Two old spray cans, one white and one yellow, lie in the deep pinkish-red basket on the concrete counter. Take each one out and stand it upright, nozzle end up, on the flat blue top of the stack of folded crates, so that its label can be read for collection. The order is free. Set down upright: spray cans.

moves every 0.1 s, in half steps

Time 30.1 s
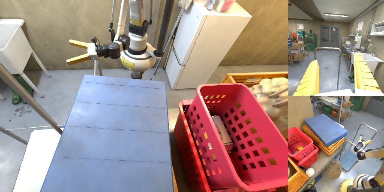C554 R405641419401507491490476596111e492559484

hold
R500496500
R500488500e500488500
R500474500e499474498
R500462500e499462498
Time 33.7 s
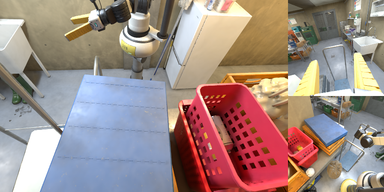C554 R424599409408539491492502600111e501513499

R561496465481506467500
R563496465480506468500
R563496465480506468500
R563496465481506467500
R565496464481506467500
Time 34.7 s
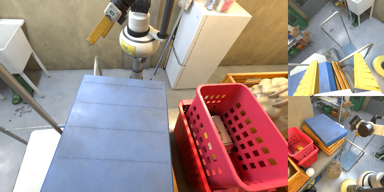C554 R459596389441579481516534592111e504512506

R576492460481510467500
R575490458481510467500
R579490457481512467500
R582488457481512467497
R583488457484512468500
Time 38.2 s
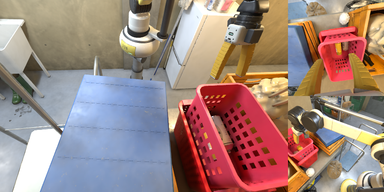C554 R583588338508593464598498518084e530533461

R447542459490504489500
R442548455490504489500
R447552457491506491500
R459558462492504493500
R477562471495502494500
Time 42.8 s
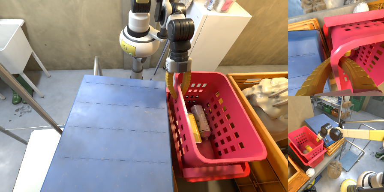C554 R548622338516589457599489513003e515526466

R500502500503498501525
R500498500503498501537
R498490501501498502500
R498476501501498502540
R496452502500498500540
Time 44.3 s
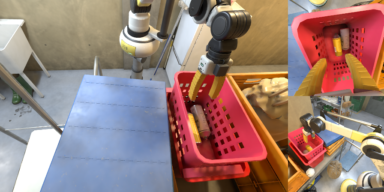C554 R569611329507597479599496512065e528545448

R518610478519502506500
R510610479516502505500
R505604482516502505500
R504590489512500505500
R501574493508500503503
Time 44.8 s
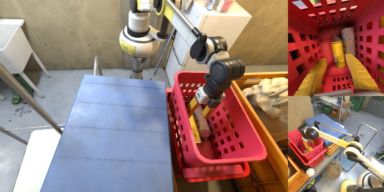C554 R572639324501600493599500510065e534571433

R501548497
R500526500
R500512500
R500506500
hold
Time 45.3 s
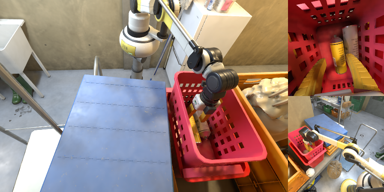C554 R572647324501600495600500510068e534576432

hold
hold
R499506494497500499504
R499512485493500499500
R497522472488500499500
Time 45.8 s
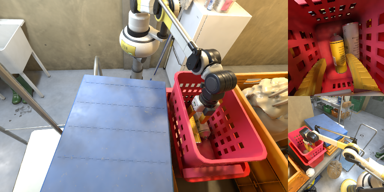C554 R572648322501600492600500510072e534576432

R497530466484502499500
R497532468486502498500
R500528478488500499500
R500522487
R500516496
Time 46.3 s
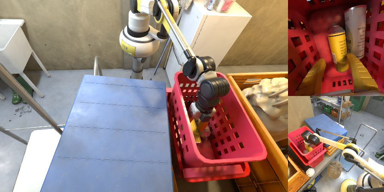C554 R571656315502598482600500509073e534578431

R497514499
R496514500
R488508499
R481504498
R483500497
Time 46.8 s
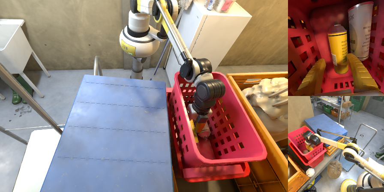C554 R568658315502598482600500509073e533577431

R490500498
hold
hold
R503502501500502500495
R505504502502506499500
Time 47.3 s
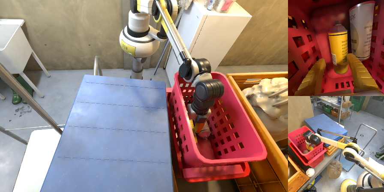C554 R568658315502598482600500508073e532577431

R510510502503508501500
R513516503503508501500
R508524503503504501500
R504526503503502501500
R500522500
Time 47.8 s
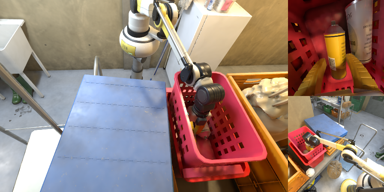C554 R570663316500599485600500504068e534582430

R500514500
R500506500
hold
R500500500500500500460
R500500500500500500460
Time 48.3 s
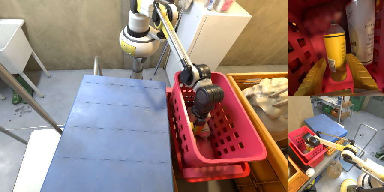C554 R570664316500599485600500504068e534583429

R500500500500500500460
R500500500500500500460
R500502500500500500490
R500502500500500500490
R500500500500500500490
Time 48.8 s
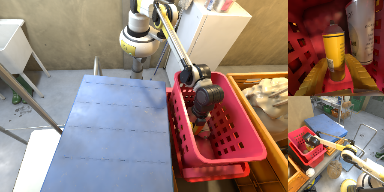C554 R570664316500599485600500504058e534583429

R502492499
R502480499
R503462501
R503446501
R503440501
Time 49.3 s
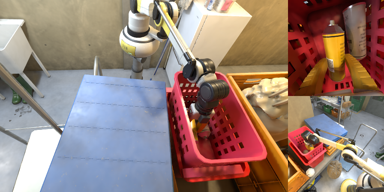C554 R570655316500599485600500504058e534581430

R503442501
R502456499
R502470499
R502486499
hold
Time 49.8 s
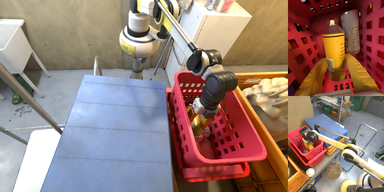C554 R571647316500599485600500504058e534579431

hold
hold
R501490502500502496500
R502476504499506494500
R503460505499510489500
R505446506501512484500
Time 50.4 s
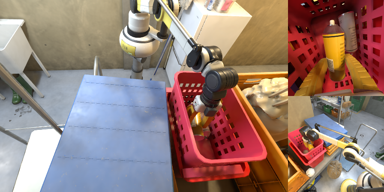C554 R571642316504599484600496499058e533574432

R507430505500516478500
R507420505500520473500
R504416504501522470500
R504416503503524470500
R502420499505524469500
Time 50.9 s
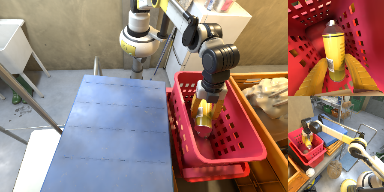C554 R573622317523596482595474481058e527562436

R499424494505524469500
R496428491505524469500
R494432492505524469500
R490436489506524468500
R486438489506526468500
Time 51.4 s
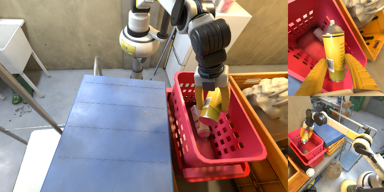C554 R572603315544587479577451460058e521556437

R482442486507524470500
R478446486507524470500
R474450484507524470500
R469456482507526470500
R463462480508524471500
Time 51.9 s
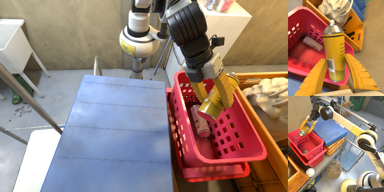C554 R566589312561574472550437441058e513551440

R459470480508524471500
R456474479510524471500
R451478477510524471500
R446482477511524472500
R446488477511524472500
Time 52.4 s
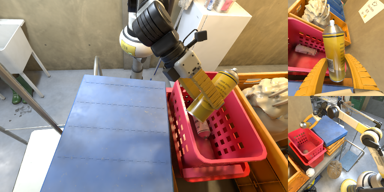C554 R553582306571560464518434427058e505549441

R444492476511526472500
R441494476510526471500
R442494477511524472500
R439498476511524472500
R438500475511524472500
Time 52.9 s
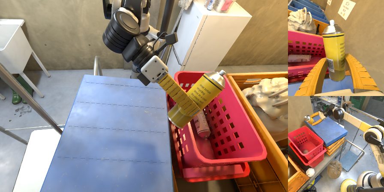C554 R538581300575545452484441421058e498547442

R437502476510524471500
R435504476510524471500
R437506476511524472500
R437510476511524472500
R437514476511522472500
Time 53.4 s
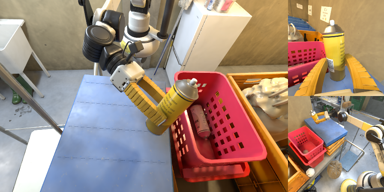C554 R521582294573530439453457423058e492549442

R438518477511522472500
R438522477512524470500
R441530480511524472500
R448540481512520474500
R459548485509518478500
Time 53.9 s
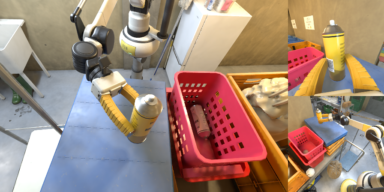C554 R505589288567518428430480431058e487553440

R467550487507514483500
R479546493505510488500
R487538495504506494500
R495528498
R500518500
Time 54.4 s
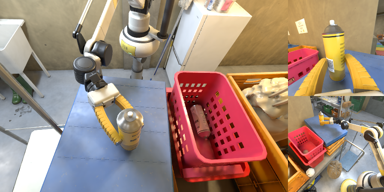C554 R500600286562514423423490437058e485557438

hold
R501502502
hold
hold
hold
R500504500
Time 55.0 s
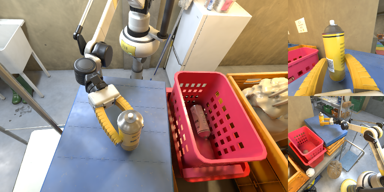C554 R500601286562514423423490436057e485557438

R500510500
R500512500
R500512500
R500510500502500499500
R500510500
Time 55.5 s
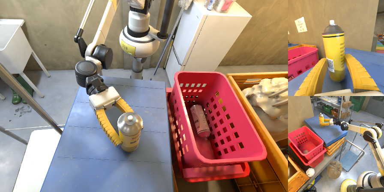C554 R500604286562515423423491436057e485559437

R500512500500500500500
R500512500
R500512500
R500512500
R500500500
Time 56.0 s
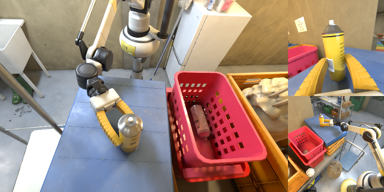C554 R500607286562514423423491437057e484560436

hold
hold
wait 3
R500500500500500500530
hold
hold
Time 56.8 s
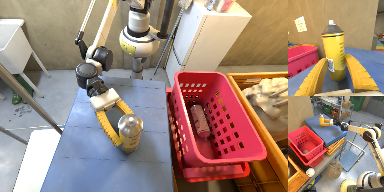C554 R500607286562514423423491437057e484560436

hold
hold
hold
hold
R496498504
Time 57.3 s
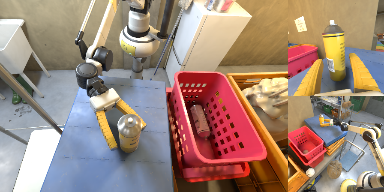C554 R500607286562514423423491437087e484560436

R490496512
R483490524
R477482536499498503500
R477474547498498510500
R478466555498496514497
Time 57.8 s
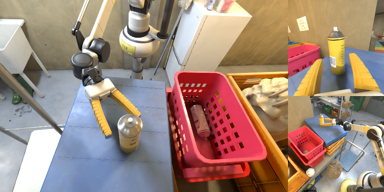C554 R495602295562516423424487436087e483553441

R488458562497492521500
R500456563497490526497
R518458558495488531500
R532462551494486534500
R544468543495484536500
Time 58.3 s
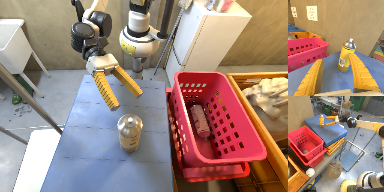C554 R498591310563531428437465430084e486536455

R549474536497484535500
R554478529496484533500
R559484524496484533497
R562488521496484533500
R566488521496482533500
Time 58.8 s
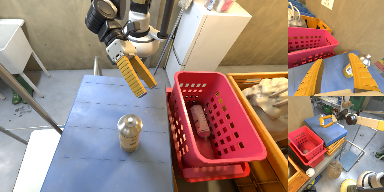C554 R514587317560548436462447424081e494528463

R569490517496482533500
R568492516496482533500
R569494513495480531500
R569496513495480531500
R569498513495480531500
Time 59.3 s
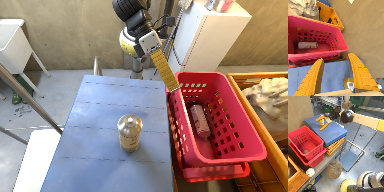C554 R532585321554563445494437422081e501526467

R568500511495480531500
R567500509495480531500
R567502509495478531497
R564506508494476529500
R563508509496476529500
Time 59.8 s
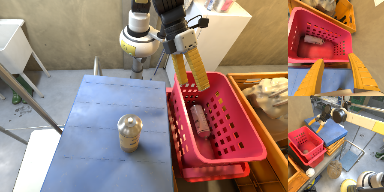C554 R550586324545575452528437427081e509526465

R561512510496476529500
R560518508495474527496
R555524507497474526500
R550528507499472525500
R544536507498472523500
